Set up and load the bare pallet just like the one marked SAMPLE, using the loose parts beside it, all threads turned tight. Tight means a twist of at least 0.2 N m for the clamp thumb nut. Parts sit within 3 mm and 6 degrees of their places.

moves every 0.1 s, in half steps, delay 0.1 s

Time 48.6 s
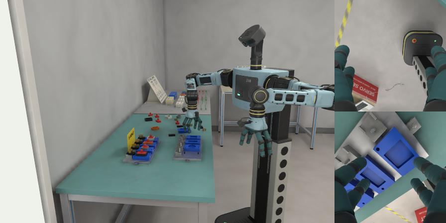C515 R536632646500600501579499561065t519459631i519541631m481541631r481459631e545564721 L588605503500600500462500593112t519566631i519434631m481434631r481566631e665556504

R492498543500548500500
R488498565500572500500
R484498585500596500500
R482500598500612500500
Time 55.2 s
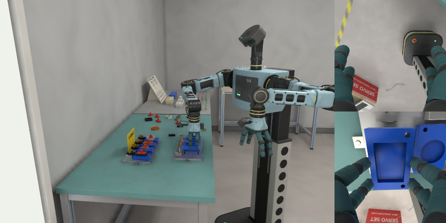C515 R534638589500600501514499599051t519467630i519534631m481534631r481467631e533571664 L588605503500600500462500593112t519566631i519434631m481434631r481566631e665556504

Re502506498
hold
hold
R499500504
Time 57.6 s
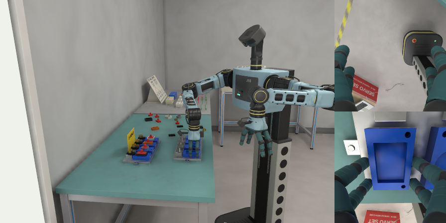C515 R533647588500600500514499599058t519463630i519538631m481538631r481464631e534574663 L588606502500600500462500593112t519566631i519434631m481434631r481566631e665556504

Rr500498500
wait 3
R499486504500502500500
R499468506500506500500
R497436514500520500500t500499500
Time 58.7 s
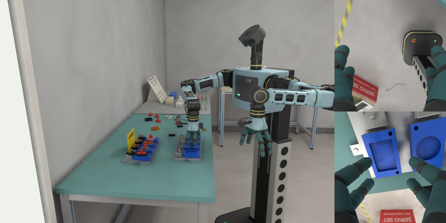C515 R532632593500600500544500590042t519472631i519530631m481530631r481470631e531568670 L588606503500600500462500593112t519566631i519434631m481434631r481566631e665556504

R480466565500618500500t500512497i500481495m500481495r500519495e494488564
R479486567500624498500t500503500i500494499m500494499r500505499e499500563
R479494567500626498500t500511498i500483496m500483496r500516496e501500561
R481498568500626498500t500496502i500507502m500507502r500493503
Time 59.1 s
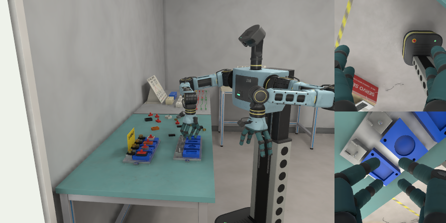C515 R528628603500600499590500544023t519479630i519518629m481518629r481482629e531566680 L588605503500600500462500593112t519566631i519434631m481434631r481566631e665556504

R481500568500624498500
R481500570500624498500
R479500569502624500500m500505501
R479500567502626500500r500498500
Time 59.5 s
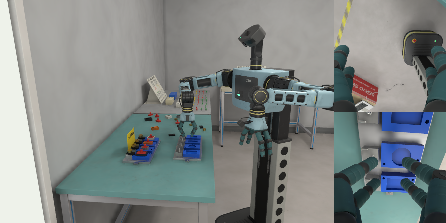C515 R525628614500600499597500476034t519475631i519525631m481525631r481475631e532567691 L588605503500600500462500593112t519566631i519434631m481434631r481566631e665556504

R479500567500626500500
R481500568500626498500e516500556
R481498568500624498500e518498556
R481498568500624498500e518492554
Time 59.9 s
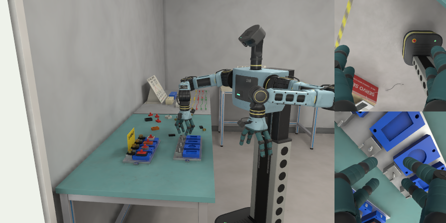C515 R522628624500600499559499419035t519475631i519526631m481526631r481474631e534568700 L588605503500600500462500593112t519566631i519434631m481434631r481566631e665556504

R481500568500624500500
R479502567500626500500
R479504567500626500500
R479508567500626498500
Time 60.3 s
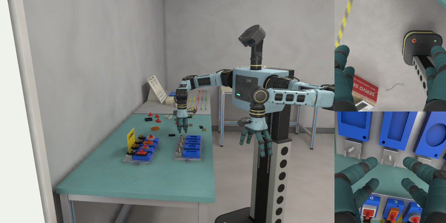C515 R518628635499600499493499400035t519475631i519526631m481526631r481474631e538567709 L588605503500600500462500593112t519566631i519434631m481434631r481566631e665556504

R481512568500626498500
R481514568500624500500
R481516568502624500500
R481518568502624500500e527494540
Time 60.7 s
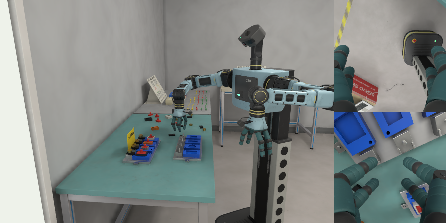C515 R515630644500600499437499422035t519475631i519526631m481526631r481474631e542567715 L588605503500600500462500593112t519566631i519434631m481434631r481566631e665556504

R479518567500626500500e526492535
R479516567500626500500
R481518568500626500500
R481518568500624500500
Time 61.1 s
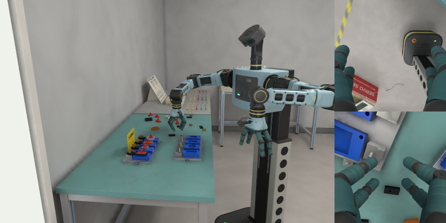C515 R511633656500600500401500489035t519475631i519526631m481526631r481474631e547566723 L588605503500600500462500593112t519566631i519434631m481434631r481566631e665556504

R481518568500624500500
R479516567500624500500
R480516565500626500500
R481516568500626500500
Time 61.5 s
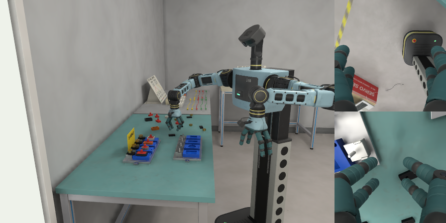C515 R508636665500600500412500548035t519475631i519526631m481526631r481474631e551566727 L588605503500600500462500593112t519566631i519434631m481434631r481566631e665556504

R482516566500624500500
R482518562500614500500
R484516554502602500500
R488512543502580500500
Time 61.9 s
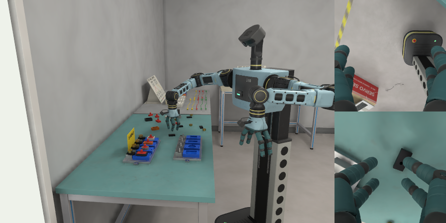C515 R505639675500600499461501592035t519475631i519526631m481526631r481474631e555565730 L588605503500600500462500593112t519566631i519434631m481434631r481566631e665556504

R493508529502556500500
R497504518500532500500
hold
hold
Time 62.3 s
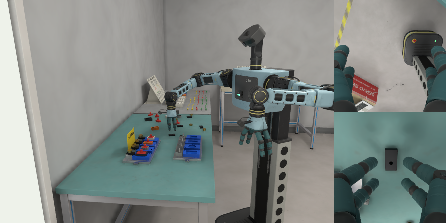C515 R503640680500600500491500600035t519475631i519526631m481526631r481474631e556565732 L588605503500600500462500593112t519566631i519434631m481434631r481566631e665556504

hold
R502500500
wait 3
R502518500
R502538500
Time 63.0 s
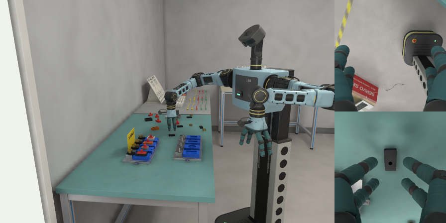C515 R503641680500600500492500600035t519475631i519526631m481526631r481474631e556565732 L588605503500600500462500593112t519566631i519434631m481434631r481566631e665556504

R502552500502498500500e490510490
R502554500
R502544502
R502532502500500502500
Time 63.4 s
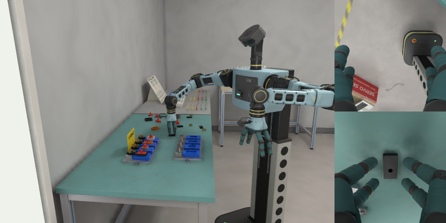C515 R503648680500600500491500600035t519475631i519526631m481526631r481474631e555567730 L588605503500600500462500593112t519566631i519434631m481434631r481566631e665556504

hold
R502508500
hold
Rt500506500i500495500m500495500r500506500
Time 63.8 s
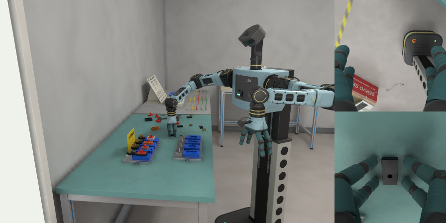C515 R503651680500600500491500600035t519475631i519526631m481526631r481474631e554568730 L588605503500600500462500593112t519566631i519434631m481434631r481566631e665556504

Rt500512500i500489500m500488500r500512500
Ri500489500r500512500
Rt500505500i500494500m500495500r500505500
Rt500504498i500495498m500495498r500505498
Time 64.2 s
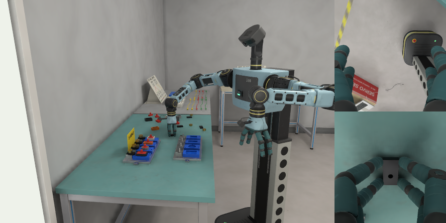C515 R503651680500600500491500600021t519483632i519520632m481519632r481482632e554568730 L588605503500600500462500593112t519566631i519434631m481434631r481566631e665556504

Rt500511495i500484493m500484493r500516493
Rt500518492i500474488m500474488r500526488
Rt500519491i500472486m500472486r500528486
hold
Ri500472486
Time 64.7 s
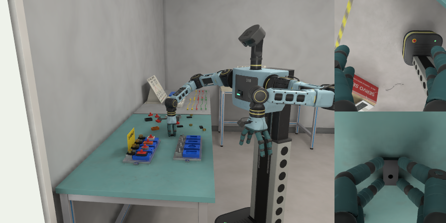C515 R503651680500600500491500600018t519484630i519518631m481517631r481483631e554568730 L588605503500600500462500593112t519566631i519434631m481434631r481566631e665556504

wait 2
R502484498
R503466494500494500500
R504434478500480500500
R505406460500462500500
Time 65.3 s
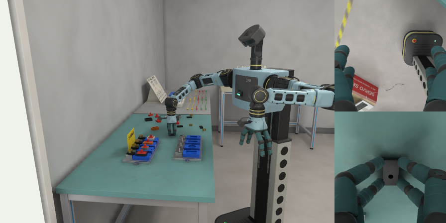C515 R503649680500600500490500599018t519485630i519518631m481517631r481483631e555566730 L588605503500600500462500593112t519566631i519434631m481434631r481566631e665556504

R509386430500436500500
R513380407500412500500
R515398387500392498500e450496452
R517422377502382498500e439500436
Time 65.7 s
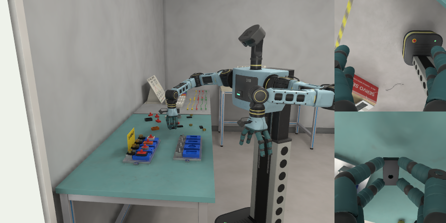C515 R505631668499600500455500589018t519485630i519518631m481517631r481483631e551565727 L588605503500600500462500593112t519566631i519434631m481434631r481566631e665556504

R518452371502376500500e435506423
R518476369500376500500e436508415
R518490369500376500500
R518496369500376500500
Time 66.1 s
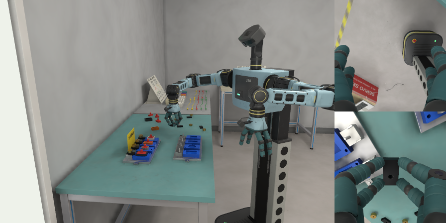C515 R507624648500600501409499541018t519485630i519518631m481517631r481483631e541566714 L588605503500600500462500593112t519566631i519434631m481434631r481566631e665556504

R518496371500374500500
R518498371498374500500
R518506369498374500500
R518516369498376500500t500517493m500472486
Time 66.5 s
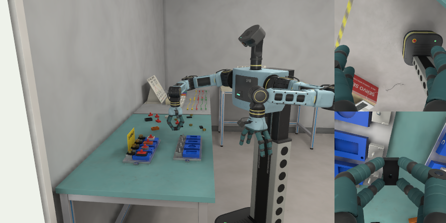C515 R509624629500600501402500482018t519485630i519518631m481517631r481483631e535567701 L588605503500600500462500593112t519566631i519434631m481434631r481566631e665556504

R518530369500376500500e482508379
R519542373498378500500e490512376
R518548381498384500500e499512382
R515550395498398502500
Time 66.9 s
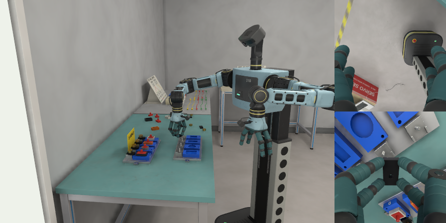C515 R512629606501600501442501418018t519485630i519518631m481517631r481483631e531570677 L588605503500600500462500593112t519566631i519434631m481434631r481566631e665556504

R511540419498420502500
R508530445498444502500
R505516470498468502500
hold
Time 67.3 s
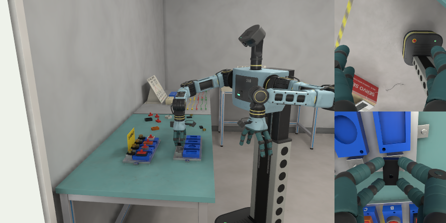C515 R514635592500600501482501402018t519485630i519518631m481517631r481483631e533572666 L588606502500600500462500593112t519566631i519434631m481434631r481566631e665556504

hold
hold
R502500502
hold
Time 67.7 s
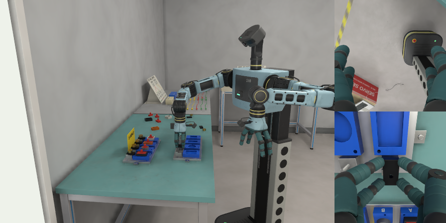C515 R514636591500600500486500401018t519485630i519518631m481517631r481483631e533572665 L588605503500600500462500593112t519566631i519434631m481434631r481566631e665556504

hold
R501502504498498500500
R501502506496494501500
R501504506
R501504504
R501506504
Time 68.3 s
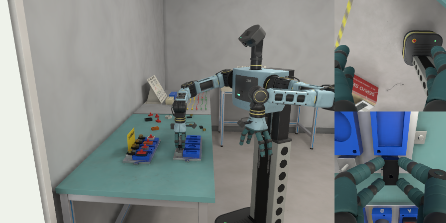C515 R514637591499600499488499401018t519485630i519518631m481517631r481483631e533572666 L588605503500600500462500593112t519566631i519434631m481434631r481566631e665556504

R502508502
R502512502
R502514502
R502516502
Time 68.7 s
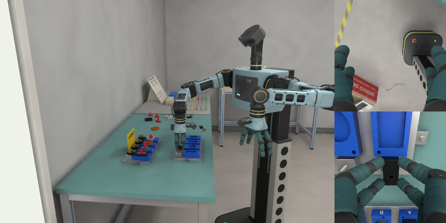C515 R514639592499600499489499401018t519485630i519518631m481517631r481483631e533573666 L588605502500600500462500593112t519566631i519434631m481434631r481566631e665556504

R500516502
R500516502
R502516502
hold
